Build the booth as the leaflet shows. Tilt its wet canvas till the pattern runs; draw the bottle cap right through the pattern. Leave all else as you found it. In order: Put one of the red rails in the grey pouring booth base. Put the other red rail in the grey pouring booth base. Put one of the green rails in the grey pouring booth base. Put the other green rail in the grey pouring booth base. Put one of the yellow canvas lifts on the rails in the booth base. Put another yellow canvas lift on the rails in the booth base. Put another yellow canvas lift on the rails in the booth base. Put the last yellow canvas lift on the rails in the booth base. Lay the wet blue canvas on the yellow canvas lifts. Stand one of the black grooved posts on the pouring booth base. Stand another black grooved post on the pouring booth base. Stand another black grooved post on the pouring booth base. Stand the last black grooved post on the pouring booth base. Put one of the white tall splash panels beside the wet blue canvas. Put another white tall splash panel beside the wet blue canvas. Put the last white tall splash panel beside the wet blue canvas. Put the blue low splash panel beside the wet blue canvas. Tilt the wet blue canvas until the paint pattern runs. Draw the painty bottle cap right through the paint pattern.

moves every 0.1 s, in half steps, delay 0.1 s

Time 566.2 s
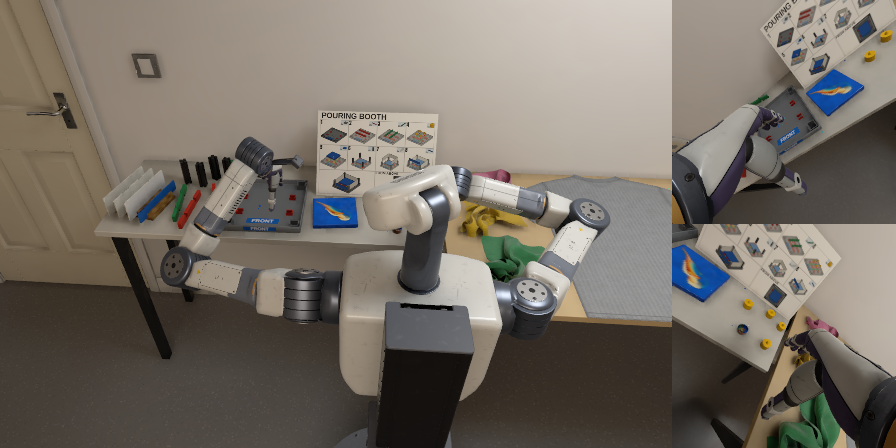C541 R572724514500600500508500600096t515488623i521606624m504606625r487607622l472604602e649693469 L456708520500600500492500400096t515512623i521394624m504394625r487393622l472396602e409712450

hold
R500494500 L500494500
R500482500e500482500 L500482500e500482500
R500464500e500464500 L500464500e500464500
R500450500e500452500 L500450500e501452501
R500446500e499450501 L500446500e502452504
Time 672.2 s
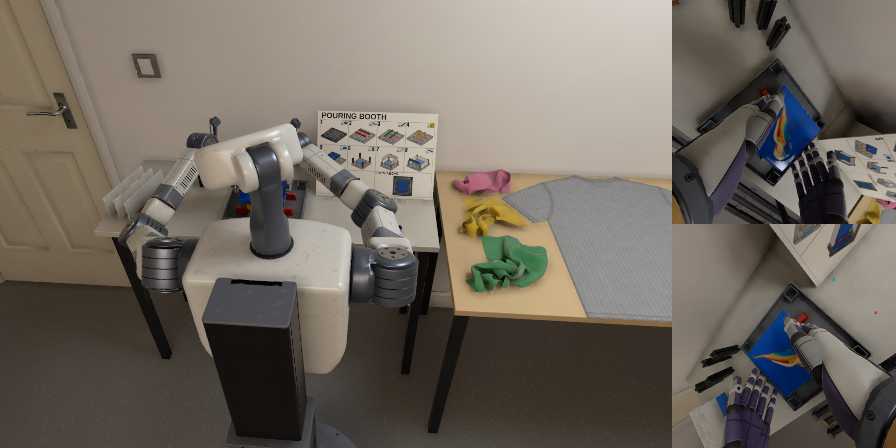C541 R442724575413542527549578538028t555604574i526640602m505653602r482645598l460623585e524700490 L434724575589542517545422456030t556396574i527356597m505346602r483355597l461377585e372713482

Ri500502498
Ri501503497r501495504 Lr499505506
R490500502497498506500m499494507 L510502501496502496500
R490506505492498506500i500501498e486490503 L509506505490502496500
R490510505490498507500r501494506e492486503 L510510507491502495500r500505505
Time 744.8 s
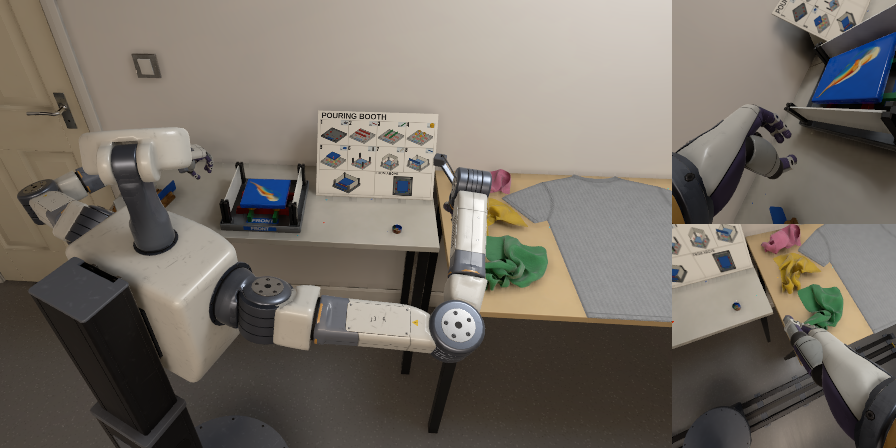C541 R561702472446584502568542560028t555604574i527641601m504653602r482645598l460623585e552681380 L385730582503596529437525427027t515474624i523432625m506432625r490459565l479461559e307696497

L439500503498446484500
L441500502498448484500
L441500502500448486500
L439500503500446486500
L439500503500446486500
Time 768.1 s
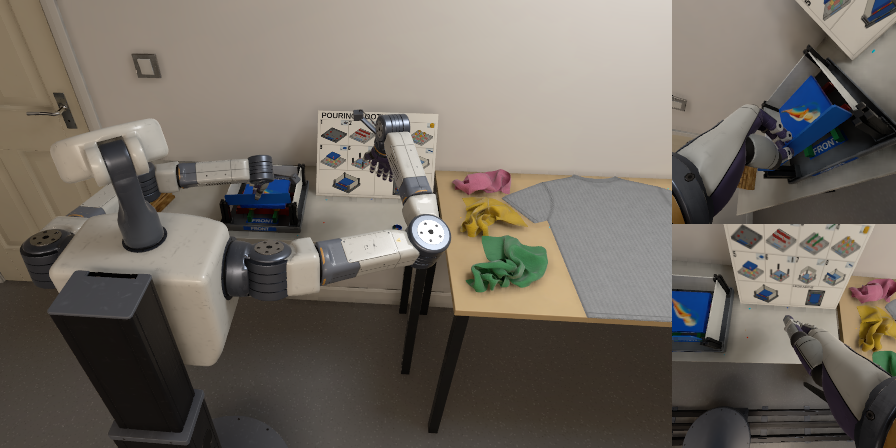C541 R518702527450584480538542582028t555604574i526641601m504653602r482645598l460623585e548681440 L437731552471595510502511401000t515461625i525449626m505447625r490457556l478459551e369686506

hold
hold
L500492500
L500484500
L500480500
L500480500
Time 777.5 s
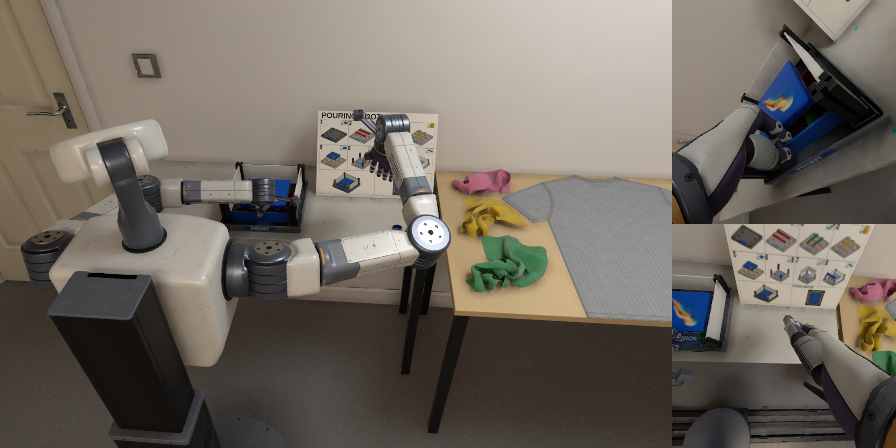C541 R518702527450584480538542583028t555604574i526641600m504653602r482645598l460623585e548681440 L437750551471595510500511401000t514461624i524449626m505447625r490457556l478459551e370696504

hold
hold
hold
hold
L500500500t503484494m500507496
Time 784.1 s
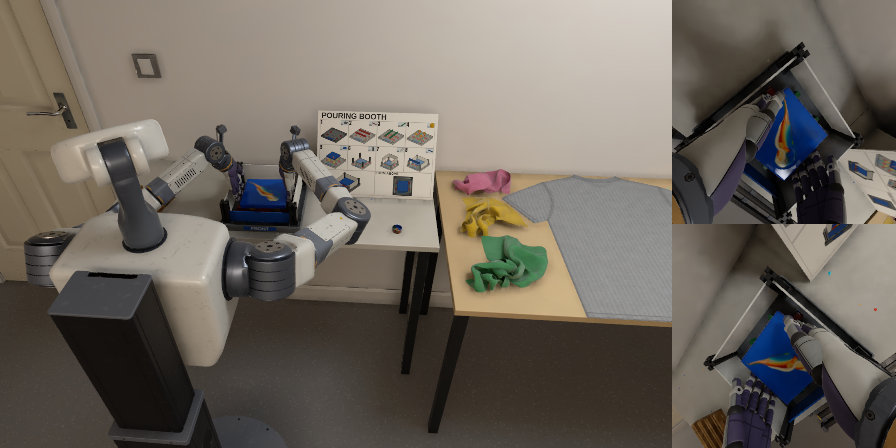C541 R442734577415547524553580529029t555604574i527643598m504653602r482645598l460623584e507702484 L435735577587547514549420465030t556396574i527356596m505347602r483356599l461378585e354713499

Ri500501498r501497503 Li500501502r500499497
Ri500500498r501497503l499499502 Lr500499497
Ri500500498r501498501 Li500502503r500499497l499500501
R493500499i500497501r500501498 L507500498i500502502r500500497
R493490499i500500497l500498503 L507490498i500503503
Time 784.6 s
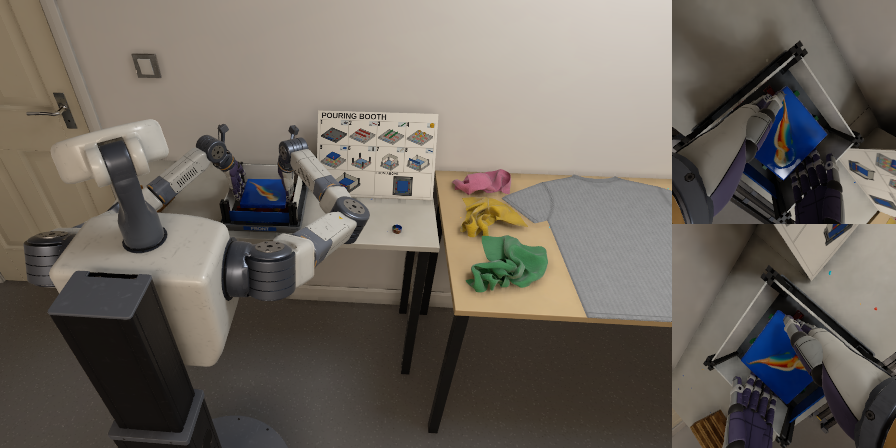C541 R441735577416548524553579529030t555604574i527644597m504653602r482644598l460624583e506702484 L436735577587548514549420465030t556396574i527355595m505347602r483355597l460377584e355713499

R493472499i500499498r500500499 L506474497500500494500r499500497l500501501
R492458500500498494500i500502496l501497503 L501462499500500489500i500503504r500500501l500501501e489492503
R486456500499498483500i500500499r500499501l501496505 L497464497499500477500i500504505r500499501e479502499
R480460501499500475500i500502498r500499502l501496504 L493470499499500469500r500500502e476516491
R477466501499500472500i500501500 L492476500499500466500r500501502l500501501
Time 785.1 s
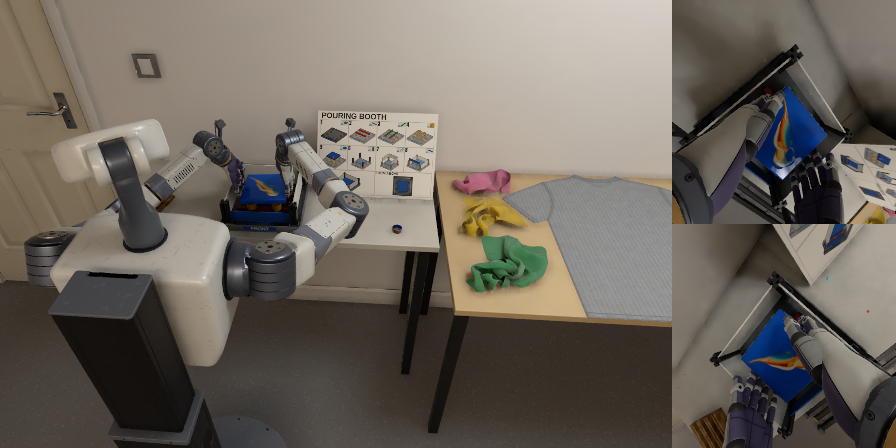C541 R441729577417551524556578529031t555604574i527645593m504654602r482645597l459625583e505697486 L436730577589544514546418465030t556396574i527355595m505346602r482354595l460377585e353712499

R477468501500500470500l502496504 L492478500497502465500i499503504l499501500
R477470501499500472500i500500502l502496505 L493480499497502465500i499503504l499501501
R476470502499500472500i500498504l502497504 L491480497499500466500i499504504l499501500
R475472501499500472500i500497505 L491480497499500466500i499506506l499500499
R473474502499500472500l502495505 L490482499497500465500i499505505l499500499
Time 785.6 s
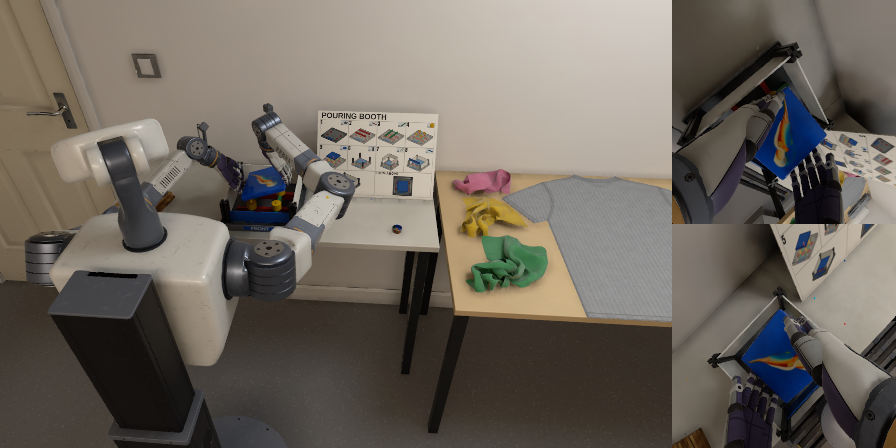C541 R437721577436574523577558528031t555604574i527646593m504654602r482645597l460624583e496687493 L432723577598516513520408466030t556396574i527356596m505346602r482355598l460377586e347718495

R472478501499500472500l502495506 L490484499497500465500i499503503l499500498
R472482501499498469500 L490484499499500463500i499503503l499499497
R472482501499500472500i500499501e441464513 L492484500500500465500l499498496e501522487
R472484501499500472500r500500501l501495506e440466512 L490486499499500466500l499498495e502528480
R472486501499500472500 L490488499499500466500i499505505l499498496e505530480
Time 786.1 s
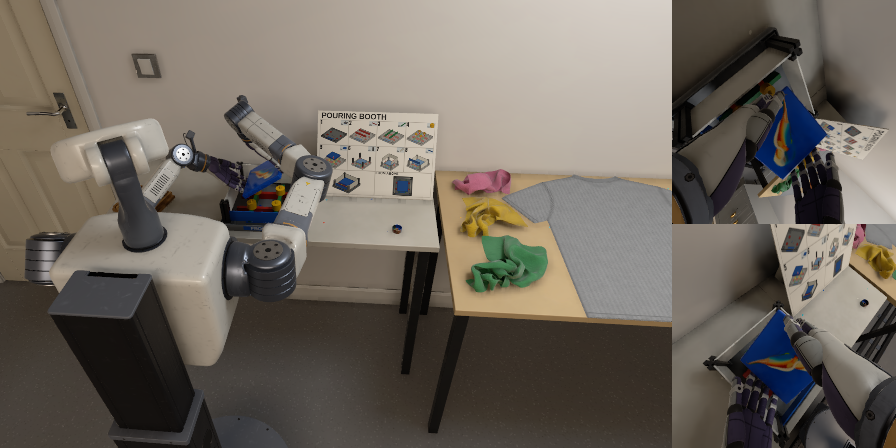C541 R432716577459589521590535527030t555604574i527645596m504654602r482644598l460624584e482677497 L428719577599489513494405468030t556396574i527355595m505346602r482355598l460377585e345725491

R477492501499500477500i499498502r500501500 L493490499499500472500l499498495
Rr500500499l502495505 Li499505506r500499499l499498495
Li499505506l499497494
Lr500499499l499497494
Ri500499501 Li499507507l499498494
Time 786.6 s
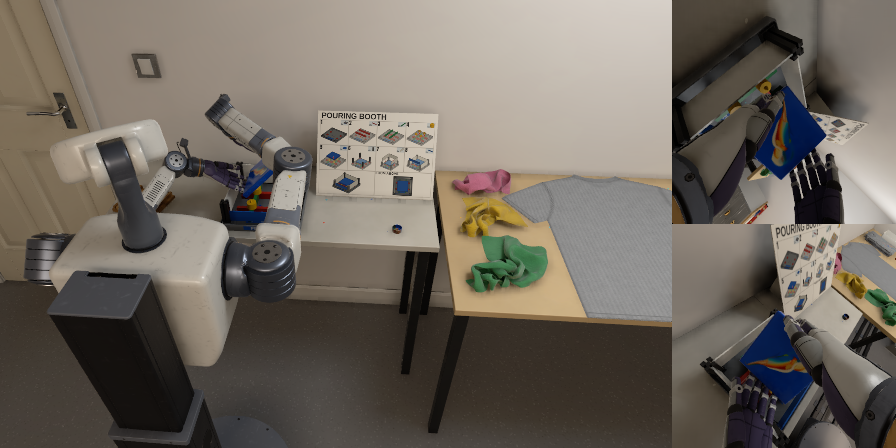C541 R429714577474594520594520526030t555604574i526643597m504654602r482644599l460622586e472673498 L425718578595474514479407469030t556396574i527355595m505346602r482354596l459375582e346729488

L504492498i498507508r500501501l499498495
Rr500502497 Li498507508l501502502
Rr500502496 Ll501504507
Ri501499501r500502496l501499502 Li497508508l501505508
Rr501502496 Li497508509r499502501
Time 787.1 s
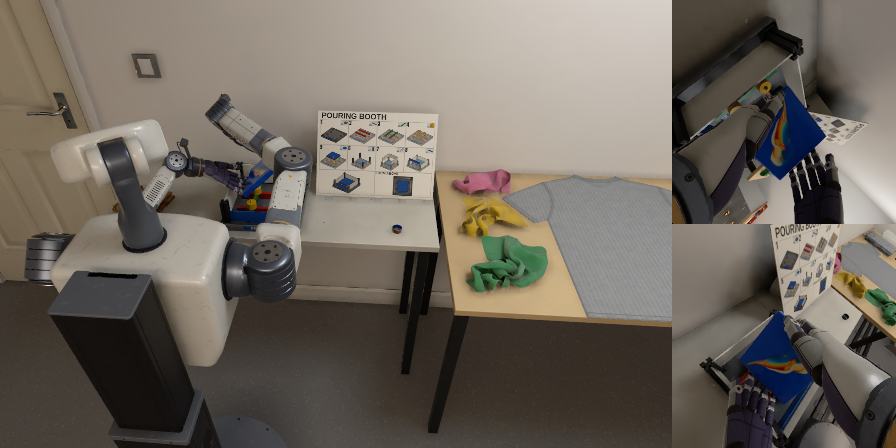C541 R429714577474594521594520526029t555604574i526643597m504654602r482644600l460621587e472673498 L425718578595474514479407469030t556396574i528355595m505346601r483354596l459373579e346729488

Ri501499501r501502495l501499502 Lr500502502
Lr500501501l501502503
Rr500501497l501499501
Rr499500501l501497503
Ri501498503l501498502 Ll501501501
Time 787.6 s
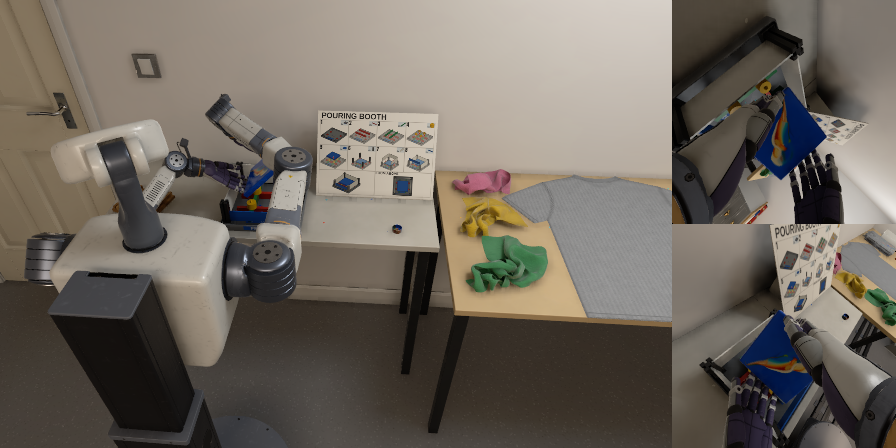C541 R430714577474594521594520526030t555604574i527644596m504654602r483646595l460623585e472673498 L426718578595474514479407469030t555396574i527357597m505346601r482355598l460376584e345729488

hold
hold
Li497507507l501502502
Ll501503503
Ri500499501l501499500
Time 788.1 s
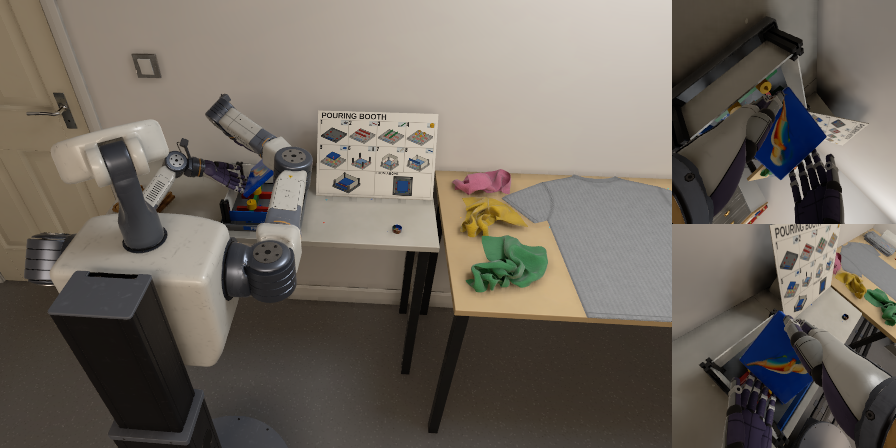C541 R430714577474594520594520526030t555604574i527644597m504654602r482645597l460622586e472673498 L425718578595474514479407469030t555396574i527357597m505346601r482355598l460376584e345729488

Rl501499500 Ll500502503
Rl501500499 Ll500503503
Ri500498502l500500498 Ll500502503
Rl500501497 Li498506506
Rl500502496 Li498505505l500502502
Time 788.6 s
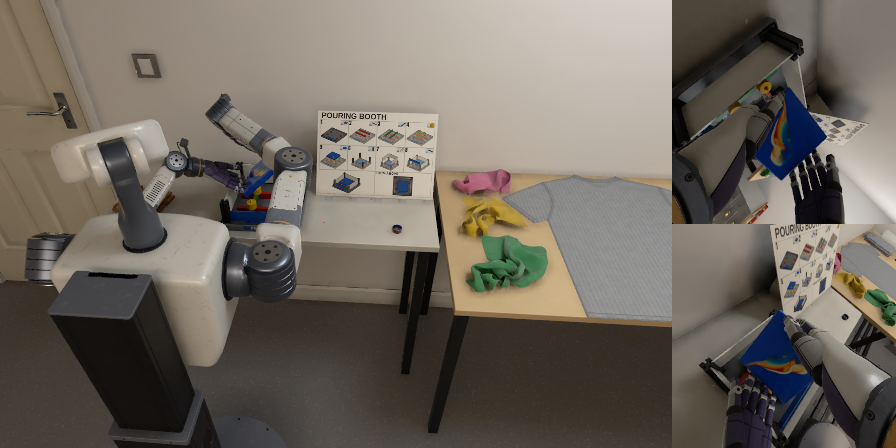C541 R430714577474594520594520526030t555604574i527644596m504654602r482645597l461623586e472673498 L425718578596474514479407469029t555396574i526357598m505346601r482355598l460377585e345729488

Rl500502496 Ll500503503
Rl500502495
Rl500502496 Ll500501501
Ri500497504l499502495 Li499504504
R496502499i500496505l499502495
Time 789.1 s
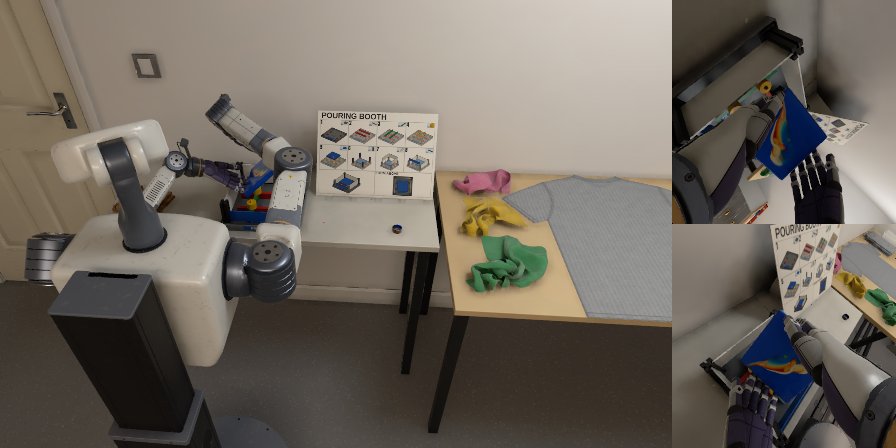C541 R430714577474594521594520526030t555604574i527645595m504654602r482645597l460625583e472673498 L426718578595474514479407469029t555396574i526358598m505346601r482355598l460378586e345729488

Rl499502494 Li500504504l501501501
Rr501499501 Ll501501501
Rl500499500
Rl500498504
Rr500499502l500497506 Li501504505
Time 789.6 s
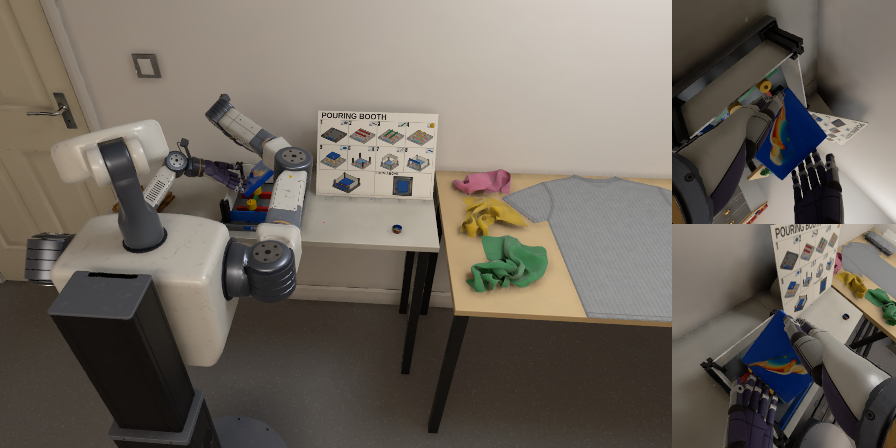C541 R429714577474594521594520526031t555604574i527645595m504654602r483645597l459627578e472673498 L426718577595474514479407469029t555396574i526357597m505346601r482355598l460378585e346729488

Ri500495505l500498503
Rl501497504
Ri500495506l500499502 Li500504504l501501501
Ri500495506
Rl501498503 Li500504504
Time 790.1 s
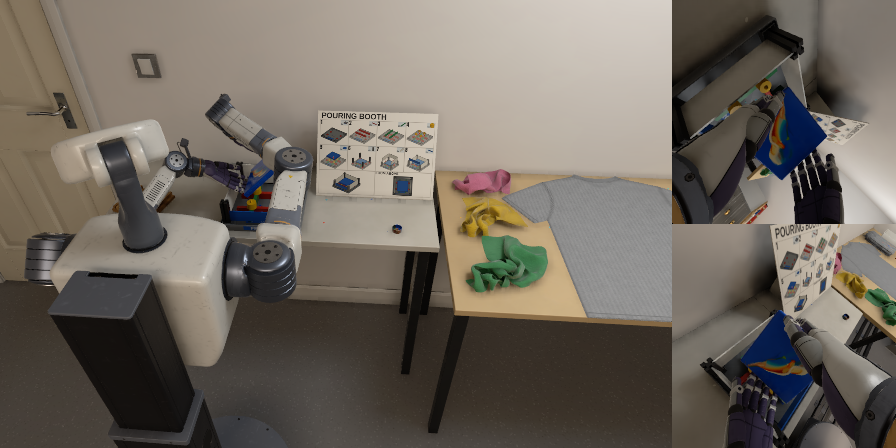C541 R429714577474594521594520526030t555604574i527644596m504654602r483646597l460624583e472673498 L426718578595474514479407469030t555396574i527356597m505346601r482355598l461377585e346729488

Ri500495505 Ll500502502
hold
Rr499499500l500498502 Ll500502503
Rr499499499 Li500505505l500502503
Ri499496504r499498500
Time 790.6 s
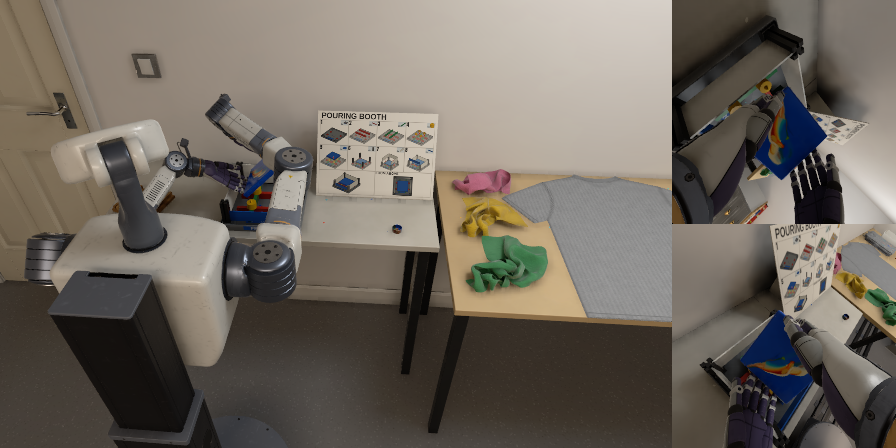C541 R430714577474594521594520526030t555604574i527643597m504654602r483645598l460623585e472673498 L426718578595474514479407469030t555396574i527356596m505346601r482355598l461377584e346729488

Rr500500498 Li500505506
Rr500501497l500499500 Li500505506
Rr500502496 Ll500503503
Rr500503495
Rr500503494l501500500 Ll499503503
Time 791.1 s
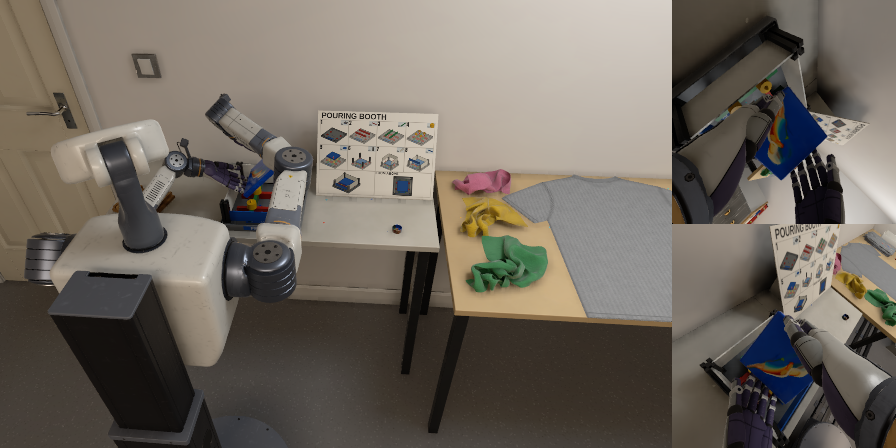C541 R430713577474594521594520526029t555604574i527642598m504654602r482644599l460622585e472673498 L426718578596474514479407469030t555396574i527356596m505346601r482355598l461377585e345729488

Rr500504493l500501500
Rr499504492l500501500
Ri499496505r499504492l500500501 Li500505505
Rr499504492l501498502 Ll500502503
Rr500501498
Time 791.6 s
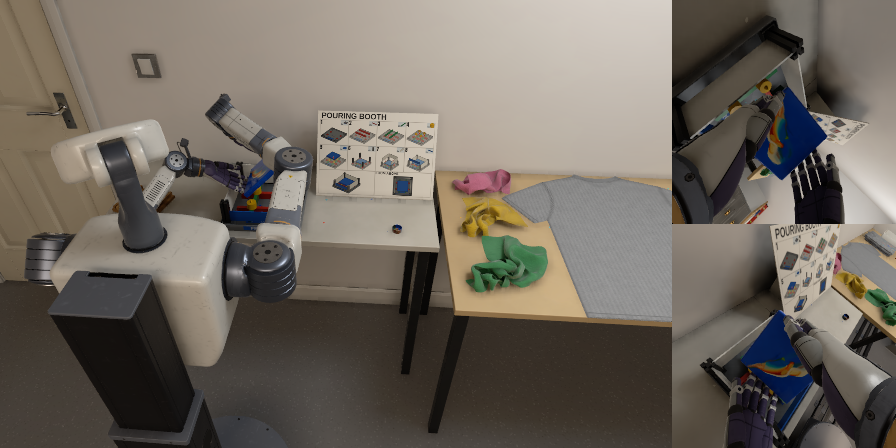C541 R429714577474594521594520526030t555604574i527644596m504654602r482647595l460624584e472673498 L426718578595474514479407469029t555396574i526357597m505346601r482355598l460378585e345729488

Rr500500501
Rl500498502 Li501505505l500502502
Rl500498503
Rr501498502 Ll500501501
Ri500495505
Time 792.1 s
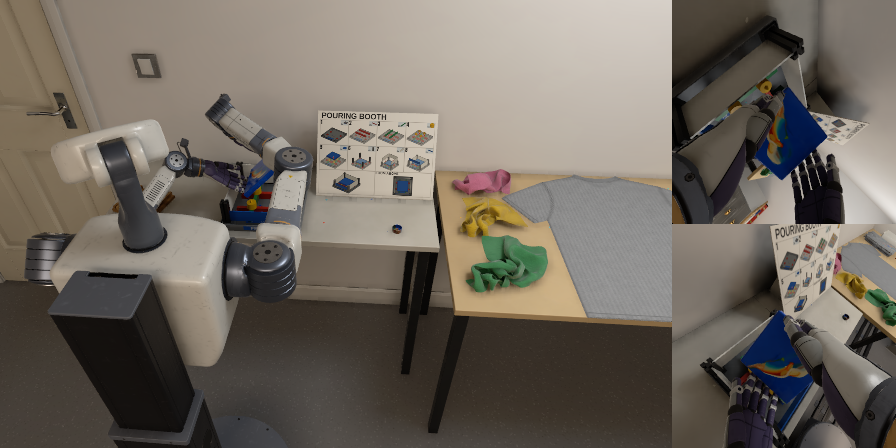C541 R429713577474594521594520526030t555604574i526644597m504654602r482647595l460623584e472673498 L426718577596474514479407469029t555396574i526357597m505346601r482355598l460377586e345729488

hold
Rl500499501 Ll501502502
hold
Ll500502502
Rl500498502 Ll500502502
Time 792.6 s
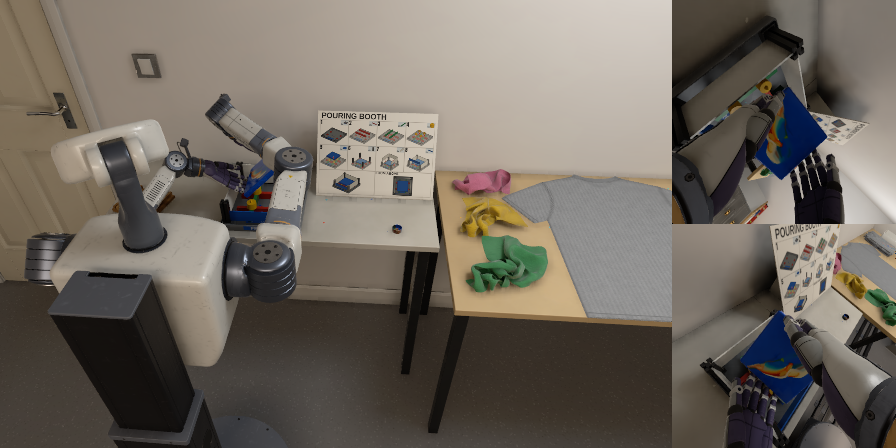C541 R430714577474594521594520526030t555604574i527643597m504654602r483645597l460623585e472673498 L426718578595474514479407469029t555396574i527357597m505346601r482355598l460377585e345729488

hold
Rl500497503
Li500505506
hold
Li500505505
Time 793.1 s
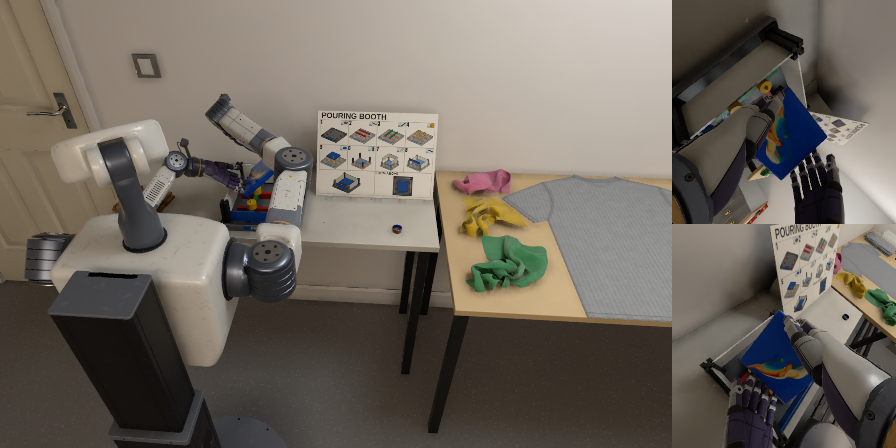C541 R430714577474594521594520526030t555604574i527643597m504654602r483645597l460623585e472673498 L426718578596474514479407469029t555396574i527357597m505346601r482355598l460377585e345729488

Rl501498502
Ll499503503
Li499504505
Rl501497503 Li499505506
Ri500496505l500498503 Li500504505
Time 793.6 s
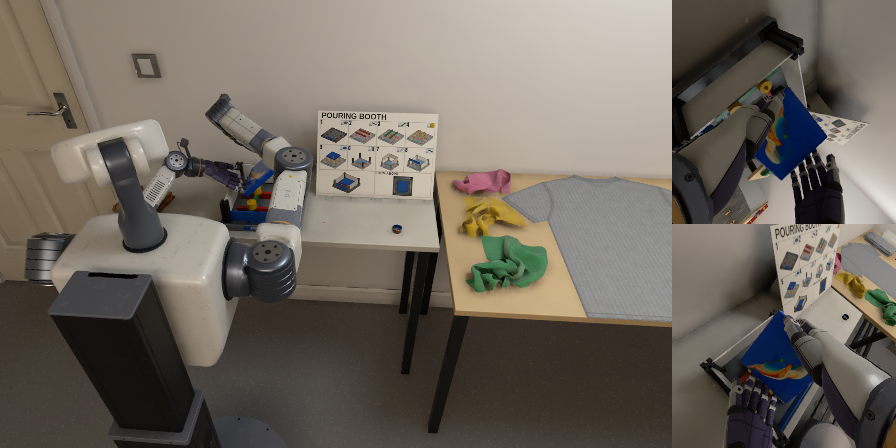C541 R430713577474594521594520526030t555604574i527643597m504654602r483645597l460623585e472673498 L426718578596474514479407469029t555396574i527357597m505346601r482355598l460377585e345729488

hold
Rl500497503
Ri501497504l500497503 Ll500503503
Ri501497503
Li501504504
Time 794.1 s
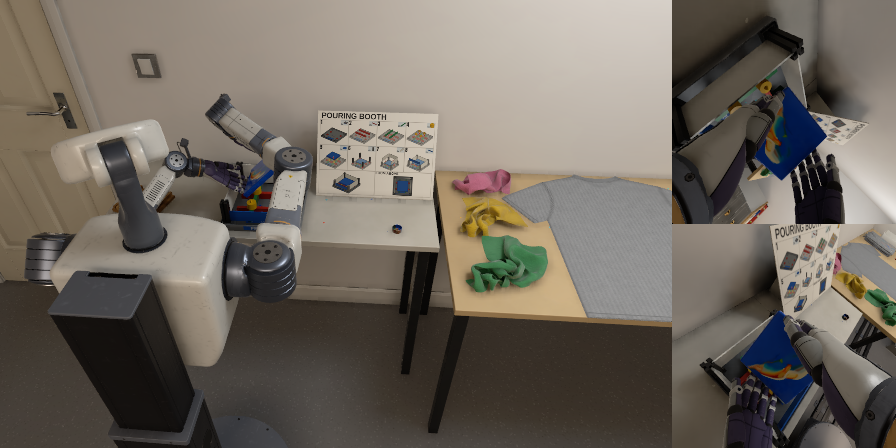C541 R430713577474594521594520526030t555604574i527643597m504654602r483645597l460623585e472673498 L426718578596474514479407469030t555396574i526356597m505346601r482355598l460377585e345729488

Ri500496504 Ll500503504
Rl500498502 Ll501503504
Ri500498502 Li501505505l501503504
Ll501503503
Ri500499501
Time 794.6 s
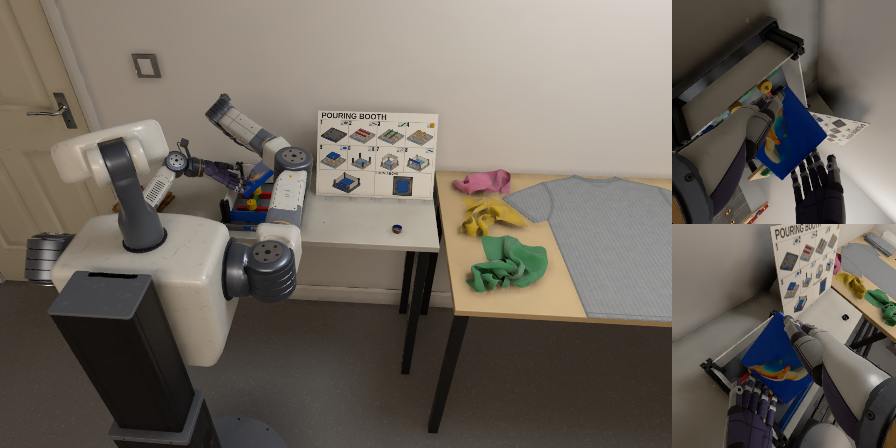C541 R430713577474594521594520526029t555604574i527642599m504654602r483645597l461622586e472673498 L426718577596474514479407469030t555396574i526356596m505346601r482355598l460377585e345729488

Ri500499500
Ri500499500
Ri500499500 Li501505506
Ri500499499l499499502 Ll500502503
Ri500500498
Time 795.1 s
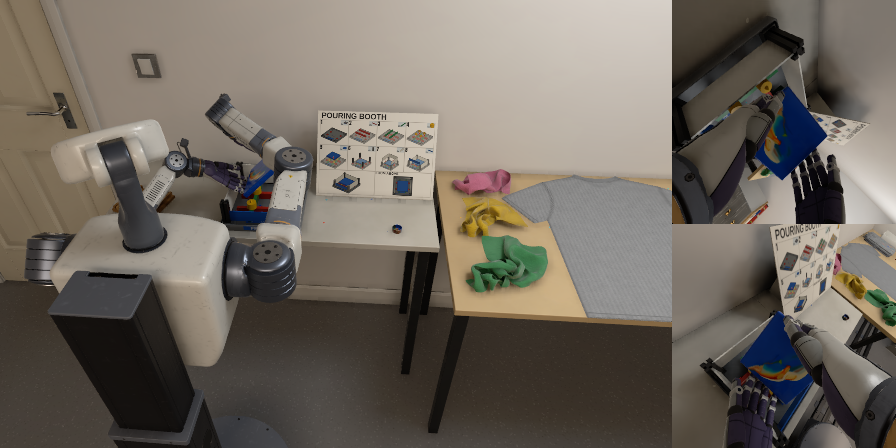C541 R430713577474594521594520526029t555604574i527642599m504654602r483645597l461622586e472673498 L426718577596474514479407469030t555396574i527356596m505346601r482355598l460377585e345729488

Ri500501497l499499501
Ri500502496 Ll500502502
Ri500502495l500498502 Li500504505l500502503
Ri501503494l500499501 Ll499502502
Ri501503494 Li499503504
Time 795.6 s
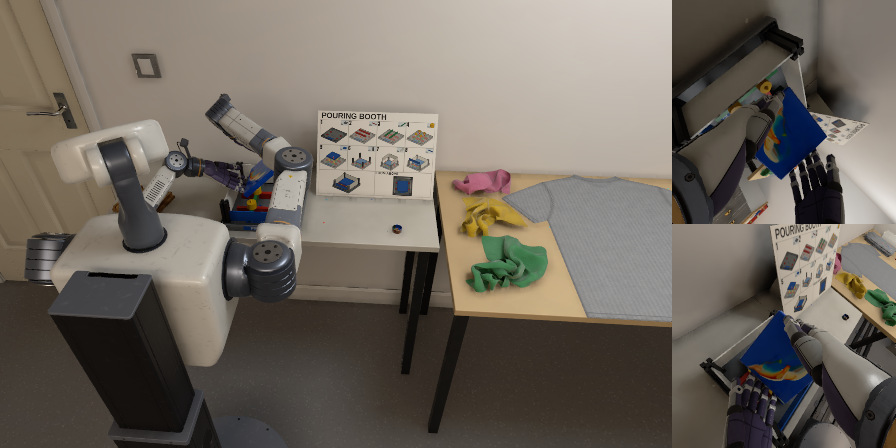C541 R430713577474594521594520526030t555604574i526644597m504654602r483645597l460622586e472673498 L426718578596474514479407469030t555396574i528357597m505346601r482355598l461377585e345729488

Ri500499501l501500500 Li499504504
R499504501500500508500 L507492498500502500500
R506508503501500517500i500498504l502500500 L511494500499502510500i499504504
R513514501499500527500i500499502l502500500 L517494499501502520500i499503502l499503502
R517518502500500533500 L523496499499502527500
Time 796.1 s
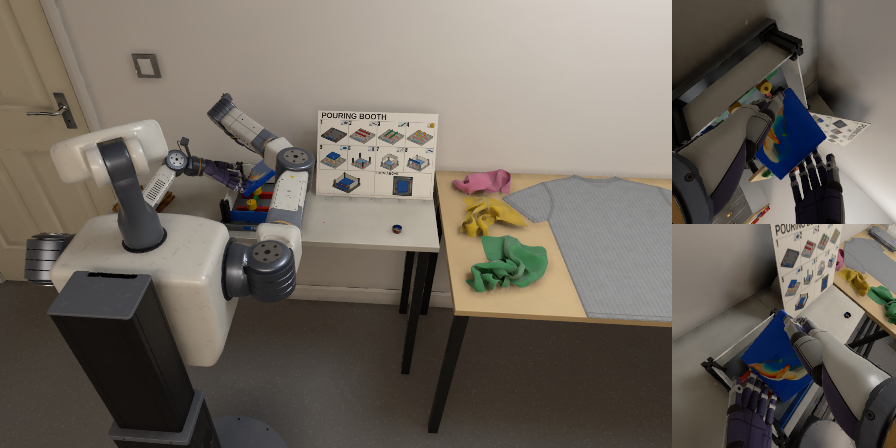C541 R430714577470593520593524526031t555604574i527645594m504654602r483645597l459623585e474674498 L426718578596477513482407469029t555396574i528358599m505346602r482355598l460377585e345728489

R518520501500500535500i500498503 L523498499499502527500i498502501l499502502
R516520501500500535500l502500499 L523500499499502527500i498502501
R514522500501498534500i500497504l502500498 L521502498499500527500i498502500
R514522500501498534500l502501497 L524502498499500527500i499501499
R516526501501498534500i499497504l501501497e549536483 L524506498499500527500i499501499
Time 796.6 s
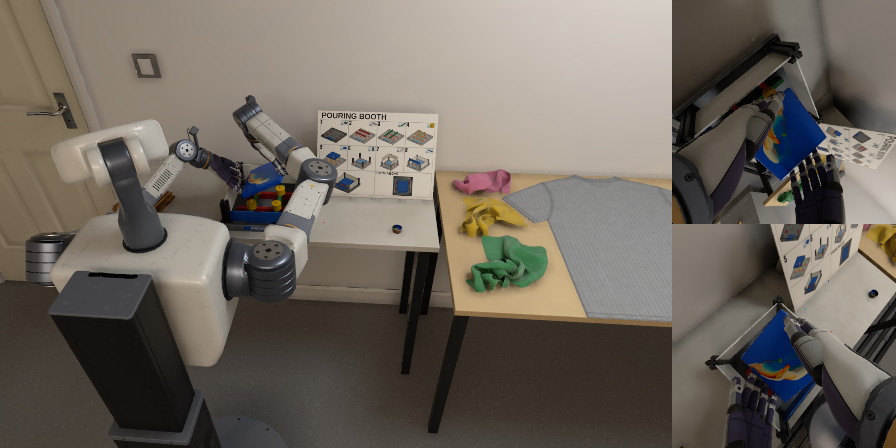C541 R435718578447582520584548526031t555604574i527645595m504654602r483645597l460623585e488681496 L430721578599504513508405469029t555396574i526357598m505346602r482355598l459377585e346721494

R514528500500500535500i499497504l500501496e547538479 L524508498501500528500i500502500
R513530498503500535500e547538479 L521512498501500528500i500500498l501503503
R513530498503500535500i498496504l499502495e542546476 L521514498501502528500i501499498
R511532497501500534500i498496505r499499502l500498500e536544476 L520516499501502528500i501502503l502503503
R511534497501500534500i498496504l499499503e532546475 L520518499502500530500i501503505
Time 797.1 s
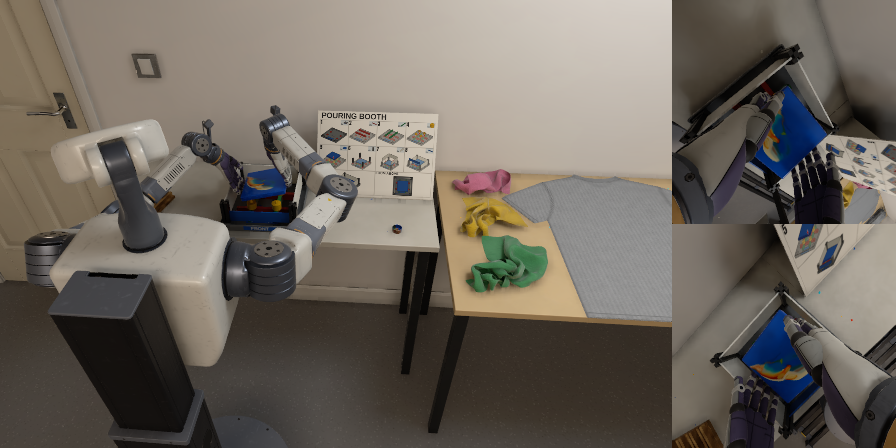C541 R438724578426564521567569527031t555604574i528645595m504654601r483646596l461625580e500691490 L434725578594530513533411469030t555396574i526356593m505346602r482355597l459377585e350714499

R507536498502498530500l500498505 L517524499502500524500l503503504
R501538499501498520500r500499501l500498504 L511530500502500516500i500503504l502502503
R496532499i499496505r500498502 L508530500i500503504l502503504
R493520499500500506500i499496505l500498502 L506520500i500500501
R493512499501502501500l500499502 L504510498500500500500i500501502
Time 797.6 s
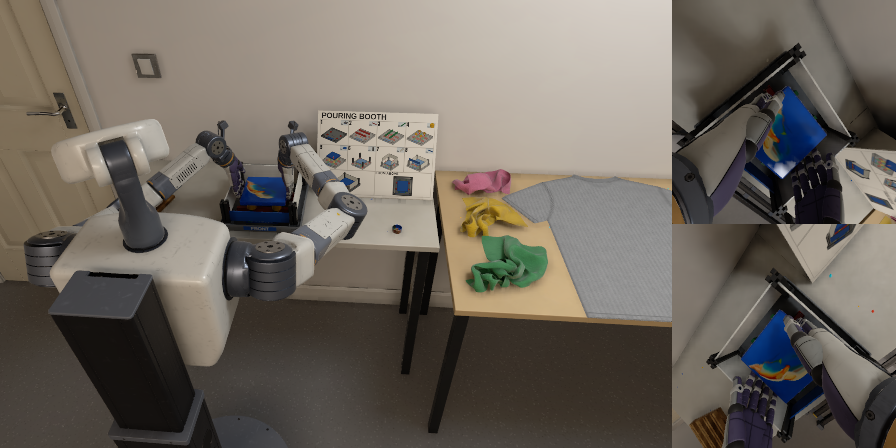C541 R441733578416549522554580528030t555604574i527644596m504654602r482645597l460624584e505700486 L436733578587547514549419468030t555396574i527356595m505346602r482355597l460377584e355710500

R497506500500504494500i499497503r500498501 L501506499502496507500i500502503
R501506501498506487500r500500499 L499508501502494513500i499504505
R506508503499506483500i499498502r500501498 L496508504501492517500
R509508503499506483500i500501499r500501497l500500499 L493508504499494516500i499500500
Ri501502497r500503496 L494502503500496508500i500498498l500499499
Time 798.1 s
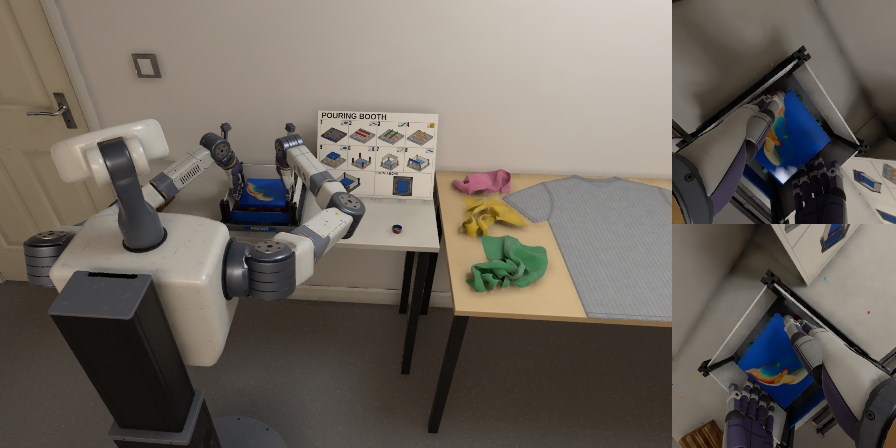C541 R441735578420554524559576526028t555604574i526641600m504654602r482642601l460623586e504699487 L435736578583553516556423468029t555396574i527358599m505346602r482355597l461379587e357709501

Ll499498497
Ri501502498 Ll499497497
hold
R500498500 L500498500
R500480500 L500470500
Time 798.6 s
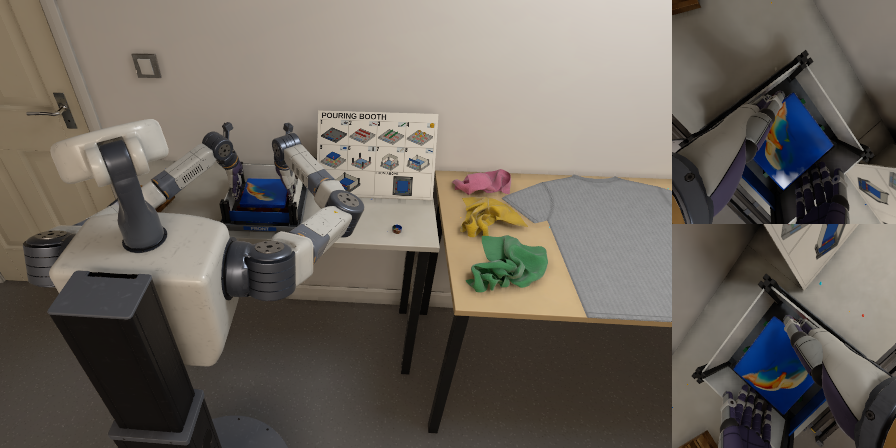C541 R443736578424559526564573524030t555604574i527644596m504654602r483642602l460623585e503698487 L434736579580558518560426470029t555396574i527357597m505346602r482355597l460377585e358708501

R500456500 L500434500l500500499
R500434500 L491404497501502501500l500501500e492454517
R500428500 L480396492501506501500e481450518
R500430500 L453410486502512504500
R499442501 L426432477504518507500
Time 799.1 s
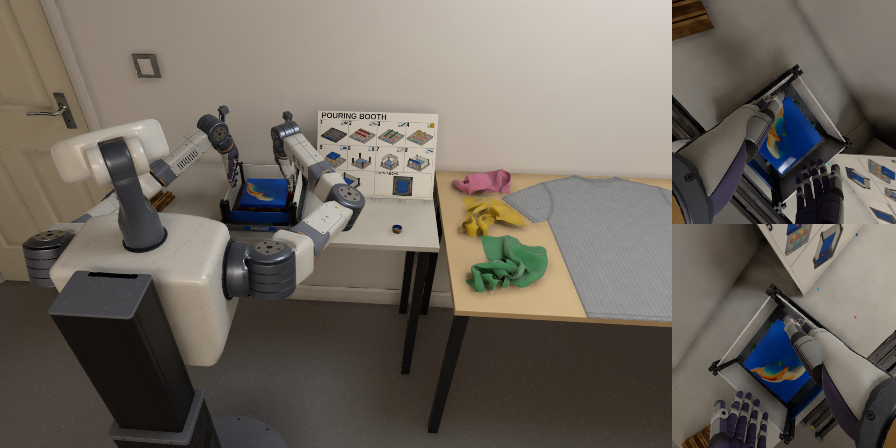C541 R443724578424559526564573524030t555604574i527644597m504654602r483642602l460623585e503693488 L432719578579558518561427468029t555396574i527357597m505346602r482355597l460378585e356700504

R499464501 L406460472506522508500
R497486500 L398480468505524510500
L394490467505526510500
L394492467505528510500e406502475
L396492468505528510500
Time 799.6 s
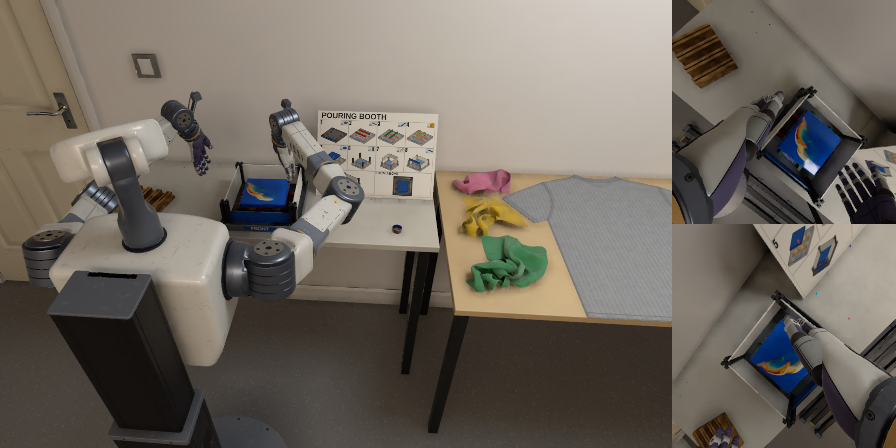C541 R442716578424559526564573524030t555604574i527644597m504654602r483642602l460623585e503689489 L408709570577564506559433454029t556396574i527357597m505346602r482355597l460378585e336700502

L394490467506526511500
L394490467506526511500
L396490468507526510500
L394492467505526510500
L396492465505526510500
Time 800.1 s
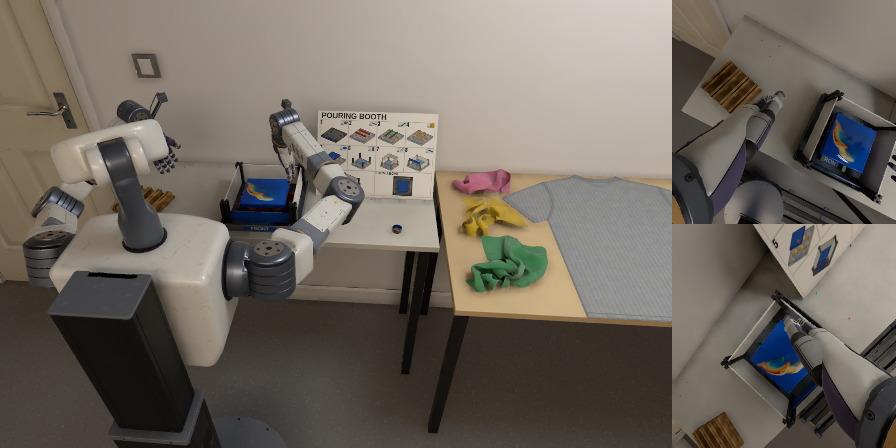C541 R443716578423559526564573524030t555604574i527644597m504654602r483642601l460623585e503690489 L380707562570571492551442437029t556396574i527357597m505346602r482355597l460378585e314700493

L397490467505526510500
L394490467506526511500
L397492467506526511500
L397492467507526510500
L394490467507526510500e444480442
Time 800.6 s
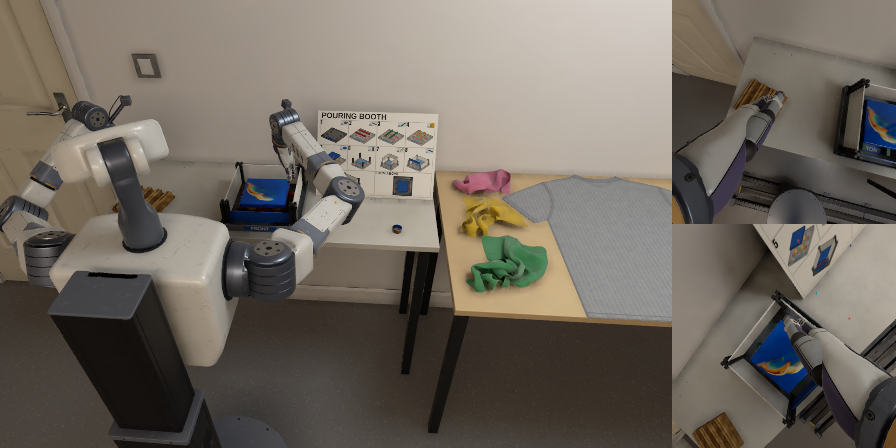C541 R443716578423559526564573524030t555604574i527644597m504654602r483642601l460623585e503690489 L353705553560578481540450423029t556396574i527357597m505346602r482355598l460378585e296697481

L394490467505524510500e449474444
L401490468505524510500
L410492470505522510500
L441496481504514507500
L477500492
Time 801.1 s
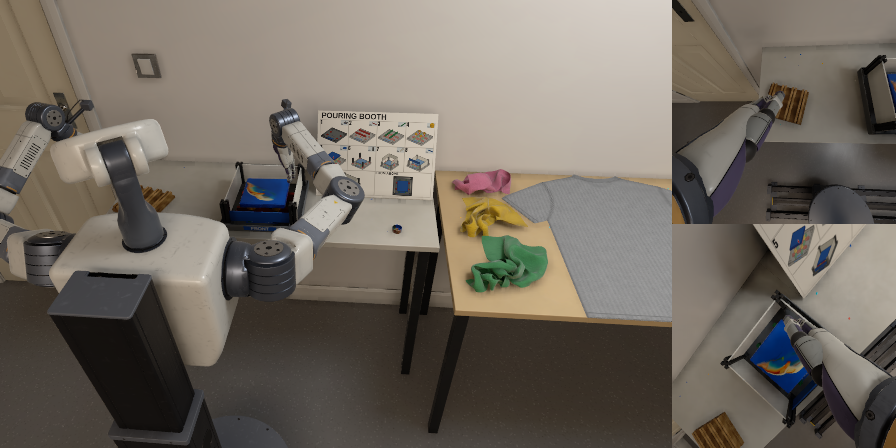C541 R442716578423559526564573524030t555604574i527644597m504654602r483642601l460623585e503690489 L326703544548583473526457413029t556396574i527357597m505346602r482355597l460378585e284692467

L499500499500502500500
hold
hold
Rt502500500i500499501r500501498
Rt516486508i499492508m501495504l500500501
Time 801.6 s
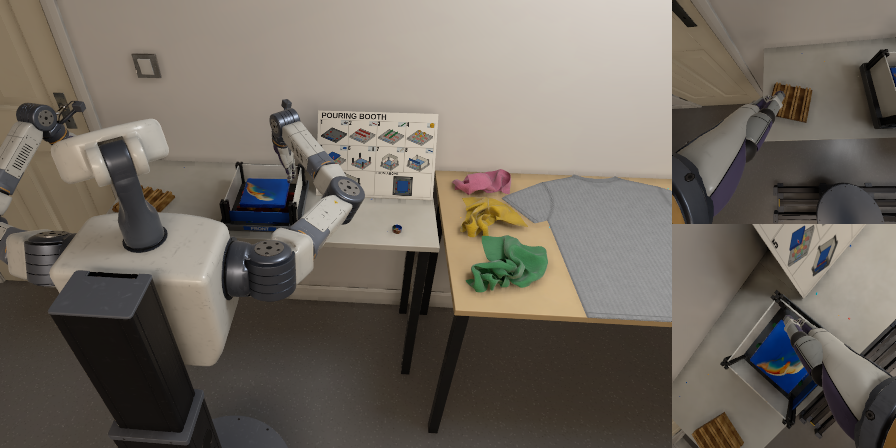C541 R443716578423559526564573524030t555604574i527644597m504654602r483642601l460623585e503690489 L323702543547584472524458412029t556396574i527357597m505346602r482355598l460378585e283691465

Rt522459526i499485515m501482514r501464519l501488510
Rt506430542i498470523m502466520r505418508l509445518
Rt466412543i498470520m502465517r507404469l517421492
Rt445422526m501474510r506437448l515434464
Rt450451507m500485503l515471459
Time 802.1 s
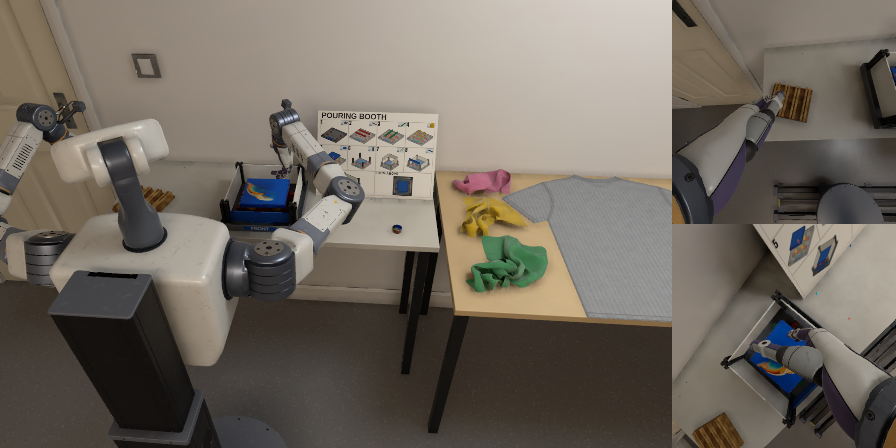C541 R443716578423559526564573524065t568539616i525616620m506622622r488560610l464567602e503690489 L323702543547584472524458413029t556396574i527357597m505346602r482355598l460378585e283691465

Rt476476497r501498485
Rt492490497r500500494
Rt494496499i500499500r500501496l501501498
Rl501501499
hold
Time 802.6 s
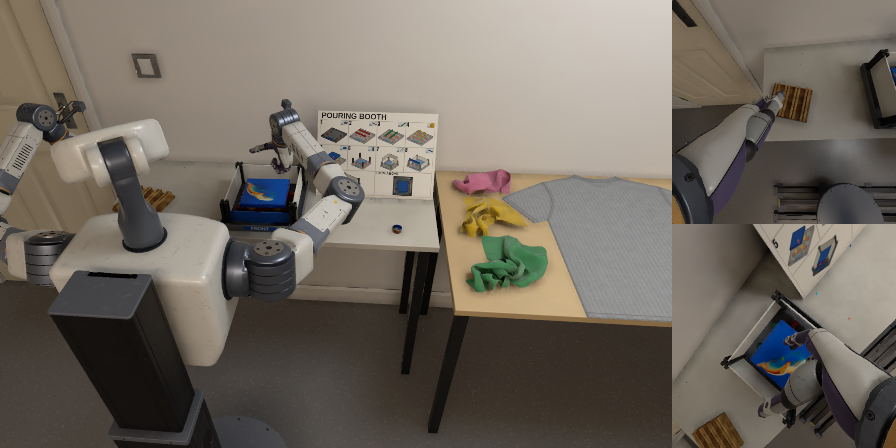C541 R443716578423559526564573524096t519488623i524606624m506607625r490540567l479538561e503690489 L323702543547584472524458413029t556396574i527357597m505346602r482355598l460378585e283691465

Rt499503501i500499501m500498500
R522506494503492494500t500512501i500483501m500487500
R556514487507480487500i500484501e542500479
R586524479509468481500t500513500i500488500m500488500e561500467
R600526475512462478500t500512500i500489500m500488500
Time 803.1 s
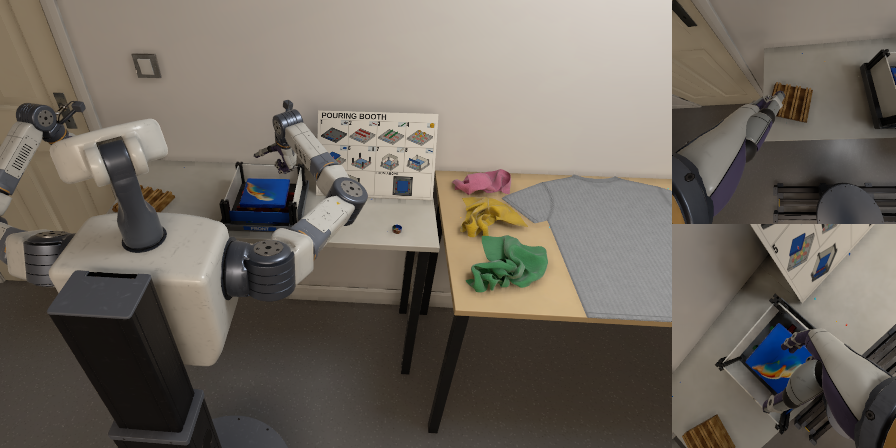C541 R447718577425562522566569530081t515497624i524592626m506596625r490540566l479539560e507690487 L323703543547584472524458413029t556396574i527357597m505346602r482355598l460378585e283691465

R604528474513460477500t500513500i500488500m500488500
R601528474513462477500t500513500m500488500
R598528474513462477500t500504500i500495500m500495500
R601530474513460474500t500503500m500495500
R602528473513460474500i500498500m500499500e551498452
